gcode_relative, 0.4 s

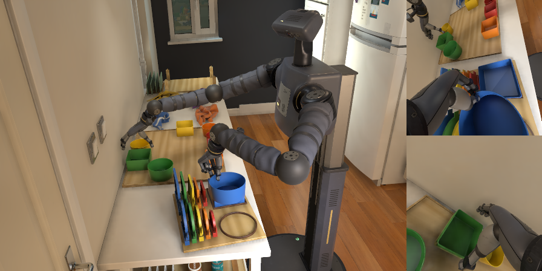R 763 -218 107, -1 0 -100, 100 -6 -1, 96, tips 15 -22 117, 21 116 118, 4 116 119, -12 117 116, -28 112 97. L 430 175 150, -12 21 -97, -47 85 24, 0, tips 15 -40 124, 23 -51 125, 7 -52 125, -10 -42 56, -22 -42 51. Base. Camera 563 1279 894, -7 -89 -45, -99 11 -5

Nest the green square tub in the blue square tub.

T1 G91 G1 X-0.1 Y0.3 Z-0.1
T2 G91 G1 X-20.8 Y59.8 Z-45.7 A0.3 B0.0 C0.3 S0.0
